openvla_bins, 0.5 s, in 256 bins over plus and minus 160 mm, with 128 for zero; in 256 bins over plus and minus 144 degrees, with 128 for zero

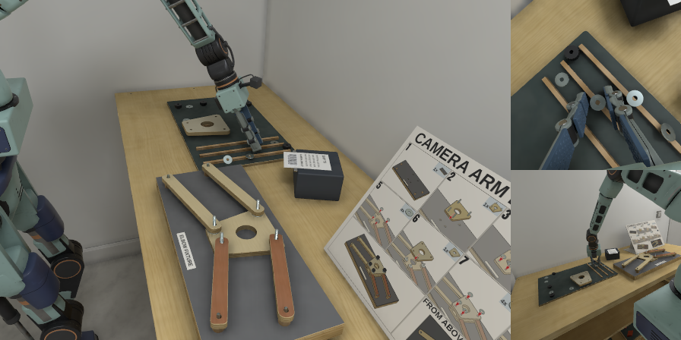R 1 -84 1078, 40 80 44, -12 53 -84, 29. Base. Camera 541, 5 -84 -53

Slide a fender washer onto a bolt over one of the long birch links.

129 116 120 128 128 128 36 128 128 128
